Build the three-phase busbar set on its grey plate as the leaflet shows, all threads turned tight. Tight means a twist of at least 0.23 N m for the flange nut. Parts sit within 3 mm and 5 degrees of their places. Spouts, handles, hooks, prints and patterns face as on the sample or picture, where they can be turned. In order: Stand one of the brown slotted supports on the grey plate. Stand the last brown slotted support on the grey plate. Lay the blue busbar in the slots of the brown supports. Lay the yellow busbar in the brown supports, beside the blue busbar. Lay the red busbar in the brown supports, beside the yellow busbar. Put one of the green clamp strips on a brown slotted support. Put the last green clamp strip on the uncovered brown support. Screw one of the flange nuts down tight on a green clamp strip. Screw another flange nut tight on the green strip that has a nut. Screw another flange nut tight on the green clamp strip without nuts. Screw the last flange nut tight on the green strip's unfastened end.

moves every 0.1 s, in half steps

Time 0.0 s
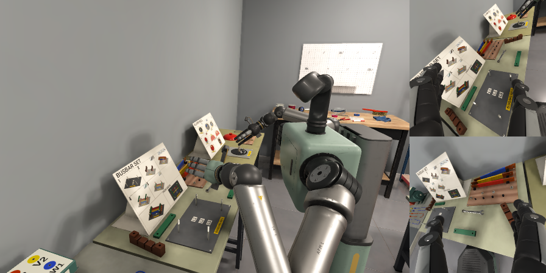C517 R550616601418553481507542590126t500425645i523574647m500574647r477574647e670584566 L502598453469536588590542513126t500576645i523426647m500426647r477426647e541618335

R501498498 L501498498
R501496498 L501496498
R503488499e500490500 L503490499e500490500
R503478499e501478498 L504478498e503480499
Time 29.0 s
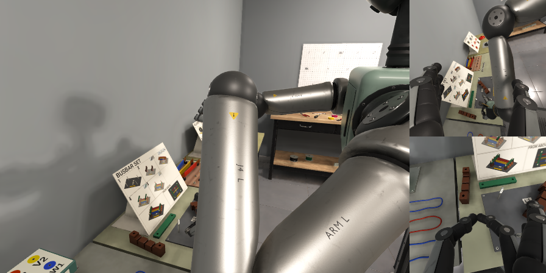C517 R485645431434568532543500590000t500491644i523591638m500505646r477591638e541536455 L513540413503536593588542480126t500576645i523426647m500426647r477426647e507560289

hold
R505492519500508500500r500500499e507512520
R510488536499516497500t500497500i500502498m500502500r500502498e515522543
R514490556499524497500t500486501i500507495m500514501r500508494e522534554
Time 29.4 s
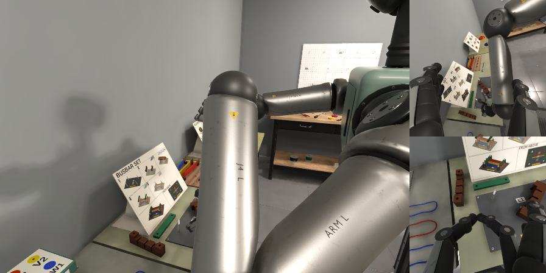C517 R486644437437569536550500587000t500490644i523591638m500506646r477591638e542538460 L513540413503536593588542480126t500576645i523426647m500426647r477426647e507560289

R516494572501530498500t500478501i500511492m500524501r500510493e522538545
R519496583503536499500t500479500i500510492m500523500r500509493e515528530
R518498584504536500500m500516500r500506495
R517498586506538501500
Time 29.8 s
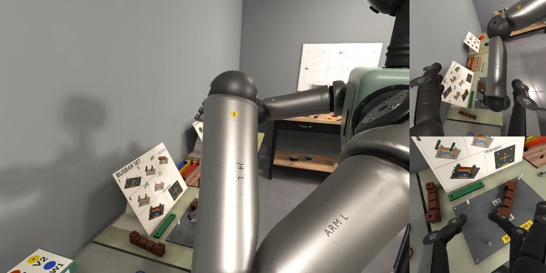C517 R490643455449568553571498571042t500469645i523602630m500529647r477601630e546544467 L513540413503536593588542480126t500576645i523426647m500426647r477426647e507560289

R517500583507538504500t500497500m500503500e503512499
R518504584508536507500
R517508586509534508500m500499500
R518516582509532508500t500501500m500499500
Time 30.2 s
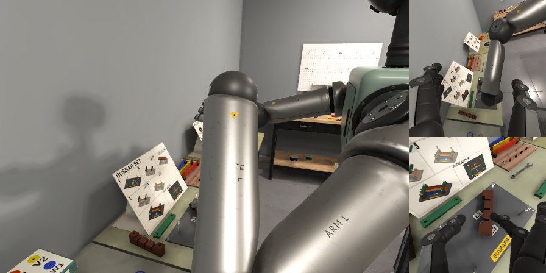C517 R493645474462563568587499549045t500468645i523602629m500531647r477602629e547548468 L513540413503536593588542480126t500576645i523426647m500426647r477426647e507560289

R515524571509528508500
R512532551509520505500
R508534530507512504500
R505526512502506504500
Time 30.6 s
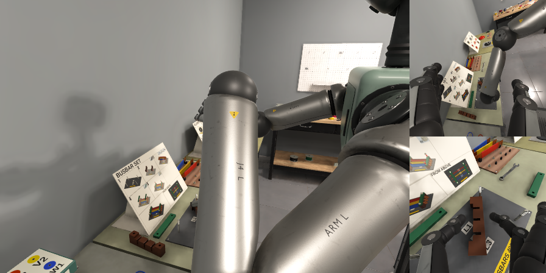C517 R495652484470557576593500537044t500468645i523602629m500530647r477602629e549556465 L513540413503536593588542480126t500576645i523426647m500426647r477426647e507560289

R504518505
hold
R504502500
hold
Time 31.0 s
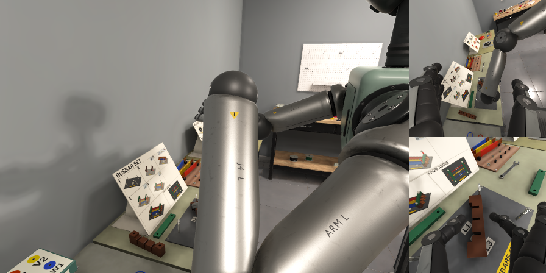C517 R495654484470557576593500536044t500468645i523602629m500530647r477602629e549557464 L513540413503536593588542480126t500576645i523426647m500426647r477426647e507560289

hold
hold
R500514500
R499532502
R499544502e513540482
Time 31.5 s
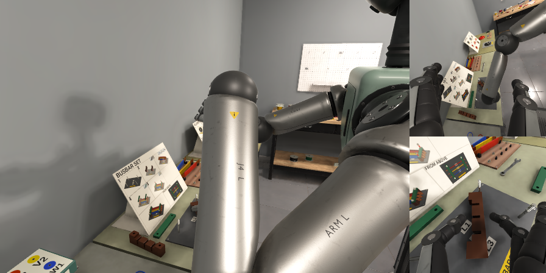C517 R494659484470557576593500536044t500468645i523602629m500530647r477602629e550560463 L513540413503536593588542480126t500576645i523426647m500426647r477426647e507560289

R499544502500500500500e519544488
R503540502e518538489
R505530503e512526491
R504518500e508518493
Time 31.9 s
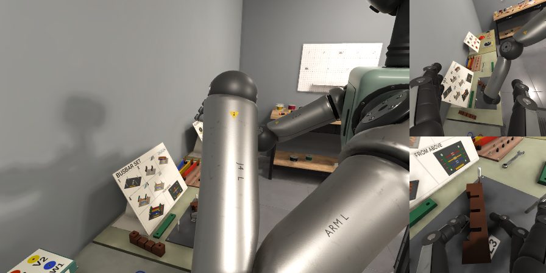C517 R494667484471557576593500536044t500468645i523602629m500530647r477602629e553568460 L513540413503536593588542480126t500576645i523426647m500426647r477426647e507560289

R503510499e506514497
R502504501
hold
hold
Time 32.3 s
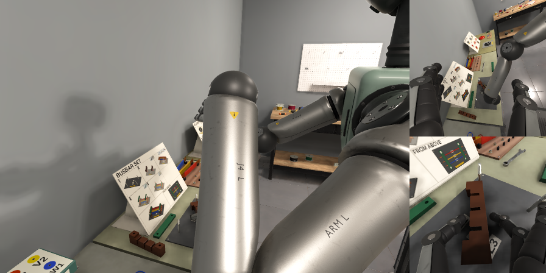C517 R494668484470558576593500536044t500468645i523602629m500530647r477602629e554569460 L513540413503536593588542480126t500576645i523426647m500426647r477426647e507560289

R504498500t500502500m500498500
Rt500505500m500495500
Rm500495500
Rt500505500m500495500
Rt500505500m500495500
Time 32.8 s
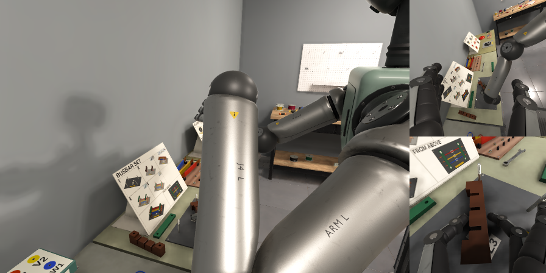C517 R494668484470558576593500536035t500472645i523602629m500525647r477602629e554569460 L513540413503536593588542480126t500576645i523426647m500426647r477426647e507560289

Rt500505500m500495500
Rt500505500m500495500
Rt500505500m500498500
Rt500501500m500498499
Rt500512496i500497503m500480492r500497502
Rt500524489i500494505m500463480r500494505
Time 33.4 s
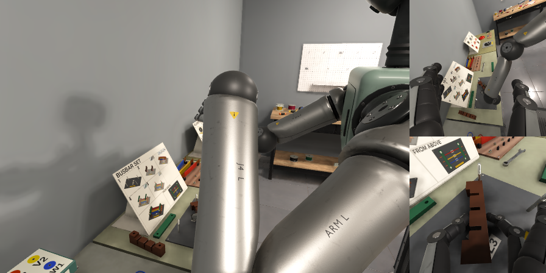C517 R494668484470558576593500536026t500477645i523602629m500521647r477602630e554569460 L513540413503536593588542480126t500576645i523426647m500426647r477426647e507560289

Rt500532483m500454470r500494505
Ri500494505m500456472r500494505
Ri500494505m500455472r500494505
Ri500493505r500494505
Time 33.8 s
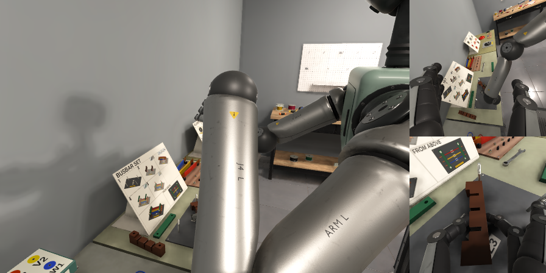C517 R494668484470558576593500536023t500479644i523596635m500520646r477596634e554569460 L513540413503536593588542480126t500576645i523426647m500426647r477426647e507560289

Rt500530485i500493505r500493505
Ri500493504
Ri500493504r500494504
Rr500493504
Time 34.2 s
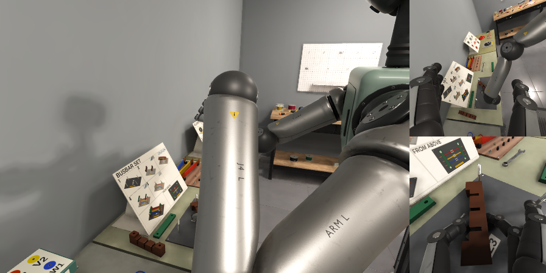C517 R494668484471558576593499536023t500479644i523587641m500520646r477593637e554569460 L513540413503536593588542480126t500576645i523426647m500426647r477426647e507560289

R502490501i500494503r500493504
R502474501
R502454501i500495502r500493504
R503430502499504506500i500496502r500493504
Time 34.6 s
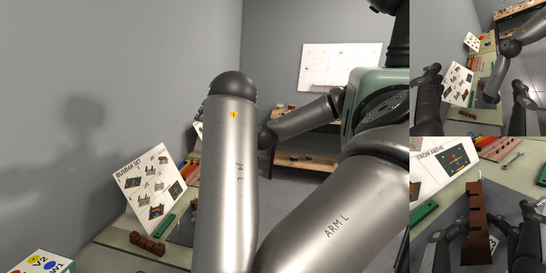C517 R494663484470558576593500537023t500479644i523581644m500520646r477586641e553566463 L513540413503536593588542480126t500576645i523426647m500426647r477426647e507560289

R505418503493508512500
R502414504488514521500i500498501r500494503
R502426504481522528500e497452542
R501442503476526537500e494448534
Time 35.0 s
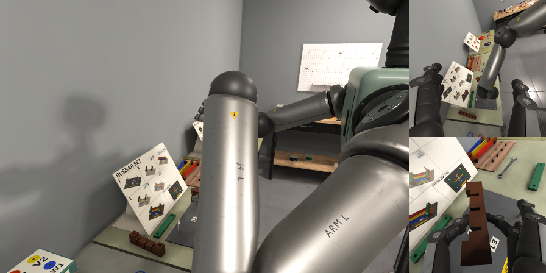C517 R494646484469560573595517526023t500479644i523578645m500520646r477579645e553556474 L513540413504536593588542480126t500576645i523426647m500426647r477426647e507560289

R501456503471532543500e495446532
R504472505466538547500e507460536
R504484505464542551500e519480543
R506494506462544550500
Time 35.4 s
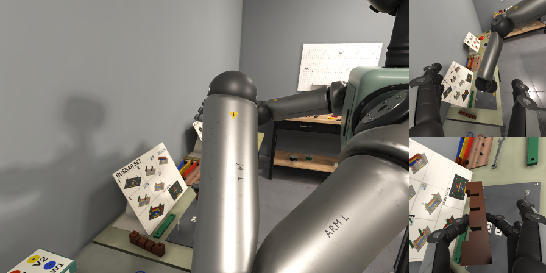C517 R494640485466566567586551494023t500479644i523578645m500520646r477579645e555548482 L513540413503536593588542480126t500576645i523426647m500426647r477426647e507560289

R504496505459546550500
R504496505459546548500
R504498505457548547500
R504498505458548545500
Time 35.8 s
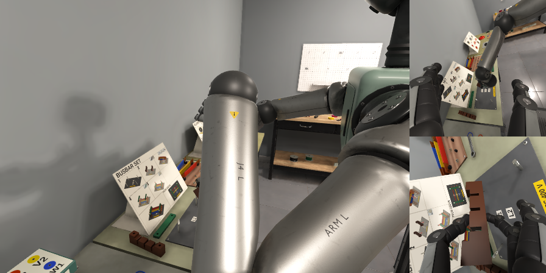C517 R494639486462573557553568449023t500479644i523578645m500520646r477579645e563550493 L513540413504536593588542480126t500576645i523426647m500426647r477426647e507560289

R503498502459548543500
R503498502458548541500e552524537
R504498505456550540500
R504498505456552537500
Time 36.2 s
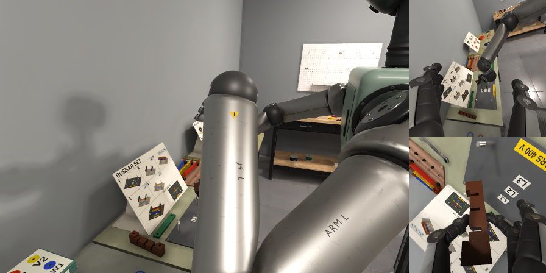C517 R494639486458577548507555417023t500479644i523578645m500520646r477579645e575554502 L513540413504536593588542480126t500576645i523426647m500426647r477426647e507560289

R503498502455550534500
R503500502455550534500
R503500502457548531500
R503502502463544525500
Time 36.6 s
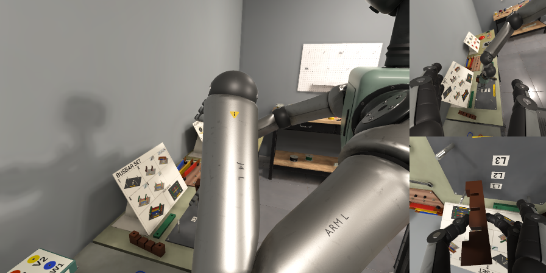C517 R494640487454581537464521409023t500479644i523578645m500520646r477579645e585559507 L513540413503536593588542480126t500576645i523426647m500426647r477426647e507560289

R503506502470534520500
R503512502479522513500
R503516499489514507500e506504501
R503516499
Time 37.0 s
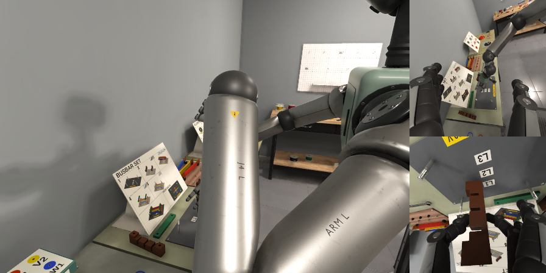C517 R495643487453582532445501416023t500479644i523578645m500520646r477579645e590561508 L513540413503537593588542480126t500576645i523426647m500426647r477426647e507560289

R501510498499500502500
hold
hold
hold
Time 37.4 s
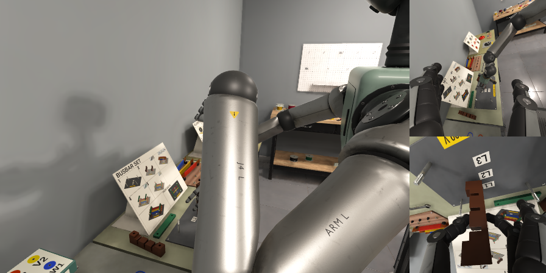C517 R494644487452582531445500417023t500479644i523578645m500520646r477579645e590562508 L513540413503536593588542480126t500576645i523426647m500426647r477426647e507560289

R503500499
R503504499
R503508499
R503508499
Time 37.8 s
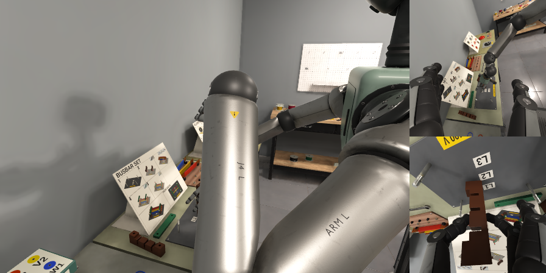C517 R494646487452582532445500417023t500479644i523578645m500520646r477579645e590562508 L513540413503537593588542480126t500576645i523426647m500426647r477426647e507560289

R503508499
R503506499
R503504499
hold
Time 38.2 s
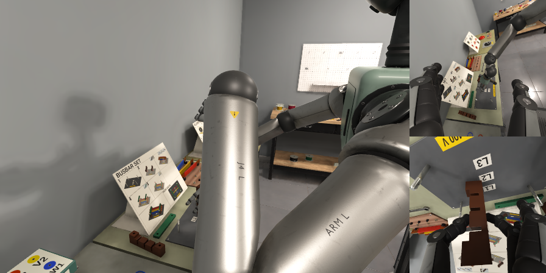C517 R494647487452582532445500417023t500479644i523578645m500520646r477579645e590563507 L513540413503537593588542480126t500576645i523426647m500426647r477426647e507560289

R503502499
R503504499
R503498499
hold
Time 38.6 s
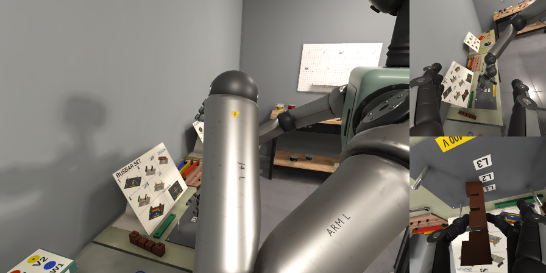C517 R494647487452582532445500416023t500479644i523578645m500520646r477579645e590563507 L513540413503536593588542480126t500576645i523426647m500426647r477426647e507560289

hold
hold
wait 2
Rt500523490m500464482
Rt500508497m500486496
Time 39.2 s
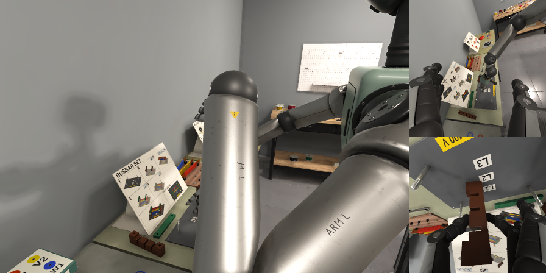C517 R494647487452582532445500416023t500479644i523578645m500520646r477579645e590563507 L513540413503536593588542480126t500576645i523426647m500426647r477426647e507560289

Rt500499500m500500501
Rm500500499
Rm500500499
Rt500499500m500500499
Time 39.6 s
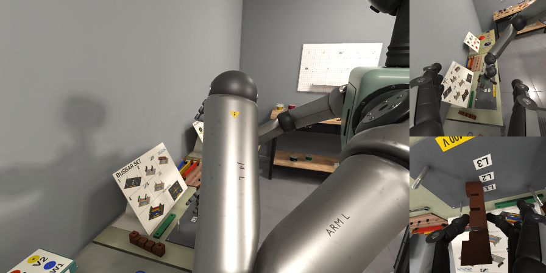C517 R494647487452582532445500416027t500477644i523578645m500522646r477579645e590563507 L513540413503537593588542480126t500576645i523426647m500426647r477426647e507560289

Rt500498500m500502500
Rt500493500i500508496m500507500r500508496
Rt500487500i500515491m500512500r500514492
Rt500486500i500519488m500513500r500517490
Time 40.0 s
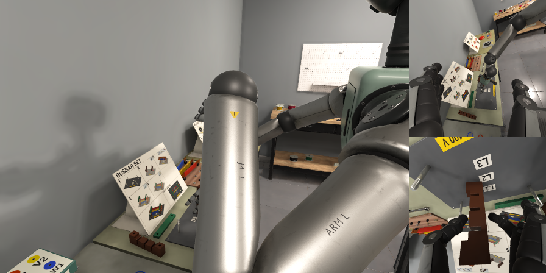C517 R494647487452582532445500416042t500470644i523587640m500530646r477587641e590563507 L513540413503537593588542480126t500576645i523426647m500426647r477426647e507560289

Rt500486500i500516490m500512500r500513491
Ri500511492r500511491
Ri500507495r500508494
Rr500506495
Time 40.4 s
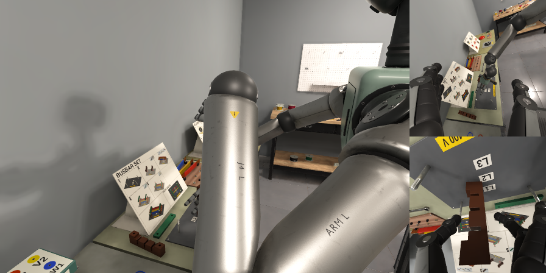C517 R494647487452582532445500416062t500459644i523601630m500539646r477601631e590563507 L513540413503537593588542480126t500576645i523426647m500426647r477426647e507560289

hold
hold
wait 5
R502478501
R502454501
